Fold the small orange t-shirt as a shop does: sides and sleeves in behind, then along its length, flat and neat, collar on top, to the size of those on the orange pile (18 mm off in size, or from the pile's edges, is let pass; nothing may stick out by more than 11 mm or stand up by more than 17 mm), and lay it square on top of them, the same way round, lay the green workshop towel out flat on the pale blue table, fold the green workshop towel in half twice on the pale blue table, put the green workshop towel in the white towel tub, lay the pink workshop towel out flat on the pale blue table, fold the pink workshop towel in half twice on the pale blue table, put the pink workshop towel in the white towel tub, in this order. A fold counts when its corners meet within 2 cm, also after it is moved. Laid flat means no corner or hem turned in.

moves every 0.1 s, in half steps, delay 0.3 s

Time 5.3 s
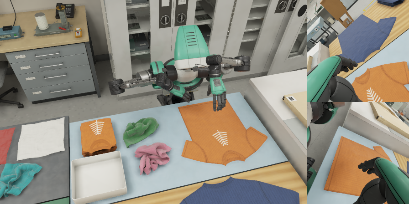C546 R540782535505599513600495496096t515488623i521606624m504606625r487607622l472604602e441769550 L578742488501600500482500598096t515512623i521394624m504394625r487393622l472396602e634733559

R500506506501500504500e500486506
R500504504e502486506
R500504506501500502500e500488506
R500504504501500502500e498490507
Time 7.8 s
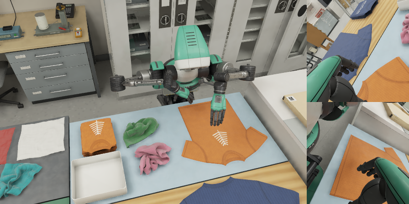C546 R547792541499599513600500506087t515497625i521599626m504599626r488598622l473595607e444762548 L581762476506600494529504596087t515503625i521400626m504401625r488402622l473405607e645748554

R515512507498494501500t500502500i500501498m500497500r500497500l499500500 L506540476497528497500t500489501i500504501m500503500r500503500l499500500
R514512508500494500500t500503501i500504499m500499500r500499500l501500500 L506540476497528497500t500498500i500504500l500501500
R514512508500494500500t500515501i500499500m500496500r500499500l501499500e512488491 L506540475496528495500t500492500i500505500m500504500r500503500l501502501
R514514510t500502500i500500499m500497500r500498500l500498501e510490492 L507540474496528495500t500502499i500499499m500502500
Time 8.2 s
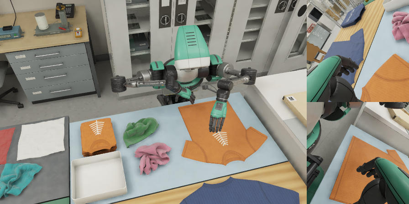C546 R551794543499599513600500509082t515499624i521596627m504595625r488595622l472596607e446761546 L583771470508599490548505588079t515498625i521404626m504405625r488405621l472404607e647754552

R516512509497496499500t500499499i500496499m500497500r500496500l500498501 L506540476499528496500t500501499i500502499m500503500r500503500l500502501
R515512507497494499500t500497500i500499500m500499500r500497500 L506542476499528496500t500496500i500503500m500503500
R515512507t500511500i500498501m500496500r500498500l500498501 L506540475497528497500t500499500i500502500r500503500l500502501
R515512507500496500500t500500499i500499500m500498500r500498500 L507540474496528495500i500502500
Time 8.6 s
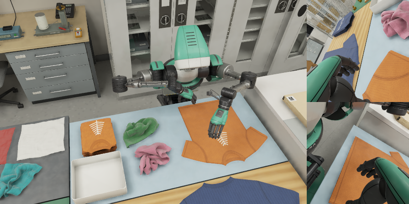C546 R554797545498599512599500512074t515504625i521595626m504592625r488593622l472594607e448760544 L584779465509599487564505577073t515496624i521407625m504408625r488408621l472406608e648760550

R514512508500496500500t500500499i500496499m500497500r500497500l500497501 L508540476496528495500t499500500i500503500m500502500r500503500l500502501
R514512508500494500500t500501500i500500499 L506540476497526497500t500495500i500502500m500501500l500502501e490520489
R514512508499494498500t501514499i500498500m500495499r500498500 L506540476497528497500t500498500i500503500m500502500r500502500
R515512507497494499500t500501500i500499500m500498500r500498500l500498500 L506540476496528495500t500495500i500504500m500502500r500502500l500502500
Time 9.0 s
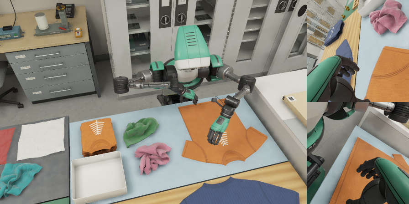C546 R557800546498599511599500516069t515507624i521592626m504589626r488589622l472591609e451759541 L585787460509598483578504563068t515494624i521411625m504411625r488411621l472409608e646765547

R515512507498496501500t500498500i500497500m500498500r500496500l500497500 L508540476498528494500t500487499i500508500m500505500r500503500l500503500
R516512509500496500500i500497499m500499500 L507540474498528494500t500499500i500501500m500501500l500502500
R515512507500496500500t500499500i500497500m500497500r500497500l500498500 L508540476497528497500t500494500i500504500m500503500r500503500l499500499
R514512508500494500500i500496500m500498500 L504538477497526497500t500505500i500499500l499499499
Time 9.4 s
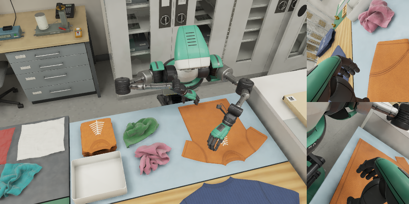C546 R559802547497599510598500520062t515511624i521590626m504585625r488586622l472588609e454759538 L586795455508598480589502546056t515487624i521417625m504414625r488414621l473414610e642770545

R511510507t500501500i501495500m500498500l500498500 L506534481497522497500t500503500i501500500m500503500l499498498
R508508505499496498500l500499500 L505526485499518496500l499497498
R506506504t500506500i500498500m500498500 L505518490499512498500
Rt500513499i500496500m500497500 L500508494499508498500
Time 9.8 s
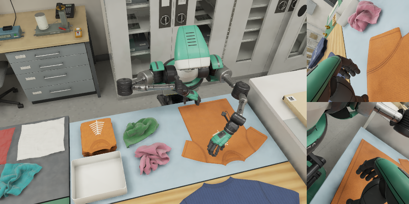C546 R562805549497599511597501523058t515511624i521585625m504583625r488584622l472585609e457758535 L588803450506597477595501530054t515487624i521418625m504417625r488417621l473417611e636774542

R503500501t500499500i500499500m499500500
Rm500501500
hold
hold
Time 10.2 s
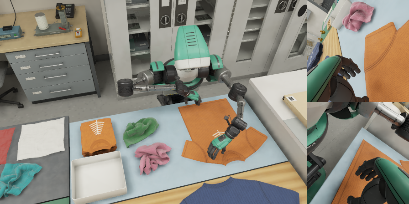C546 R563806549498599510597500524048t515518624i521581625m504581625r488584622l472585609e458758535 L588806448506597476597500523055t515488624i521418625m504418625r488417621l472415609e632775540

hold
hold
L501496502
hold
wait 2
